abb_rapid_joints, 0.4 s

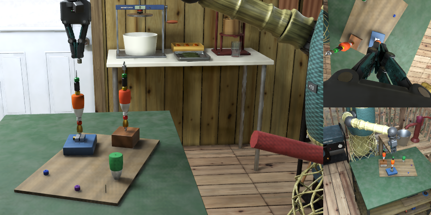R joints 113 13 73 55 121 88 -44, 943 0 316, 1 16 -99, 99 -12 -1, 1. Torso joints 576. Camera 857 1235 531, -12 -95 -30, -99 13 0
MoveAbsJ [113.0,13.4,73.1,54.5,121.2,88.1,-44.1], vmax, fine, tool0;
g_MoveTo 1.2;
Set_torso [575.8];

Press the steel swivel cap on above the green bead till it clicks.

MoveAbsJ [111.7,10.8,73.1,47.6,120.6,89.9,-49.3], vmax, fine, tool0;
g_MoveTo 0.3;
